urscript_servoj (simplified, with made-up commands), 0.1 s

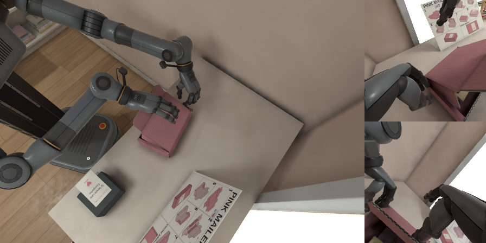R joints 52 24 -63 92 -5 -75 81, 663 39 193, 44 2 -90, 90 -4 44, 92, tips 18 -7 123, 29 101 125, 6 104 125, -18 103 121. L joints 49 25 -20 56 61 -70 -12, 710 166 84, -21 -23 -95, -86 51 7, 20, tips 17 -28 124, 25 -65 125, 6 -65 125, -14 -66 121. Torso joints 615. Base. Camera 805 -255 878, -9 37 -92, 97 25 1
right: servoj([0.9070, 0.4200, -1.1008, 1.6141, -0.0796, -1.3022, 1.4185])
right: rq_move(9)
right: set_thumb([0.018, -0.007, 0.123])
right: set_index([0.029, 0.101, 0.125])
right: set_middle([0.006, 0.104, 0.125])
right: set_ring([-0.018, 0.103, 0.121])
left: servoj([0.8493, 0.4285, -0.3422, 0.9860, 1.0669, -1.2168, -0.2094])
left: rq_move(201)
left: set_thumb([0.017, -0.028, 0.124])
left: set_index([0.025, -0.065, 0.125])
left: set_middle([0.006, -0.065, 0.125])
left: set_ring([-0.014, -0.066, 0.121])
set_torso([0.615])
set_base([0.000, 0.000, 0.0000])

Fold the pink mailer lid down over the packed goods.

right: servoj([0.9094, 0.4157, -1.1016, 1.5988, -0.0779, -1.2926, 1.4194])
right: rq_move(13)
right: set_thumb([0.018, -0.005, 0.123])
right: set_index([0.028, 0.103, 0.125])
right: set_middle([0.006, 0.103, 0.124])
left: servoj([0.8580, 0.4194, -0.3543, 0.9498, 1.0622, -1.2095, -0.2194])
left: rq_move(188)
left: set_thumb([0.017, -0.027, 0.123])
left: set_index([0.026, -0.075, 0.126])
left: set_middle([0.006, -0.066, 0.125])
set_base([0.000, 0.000, -0.0001])
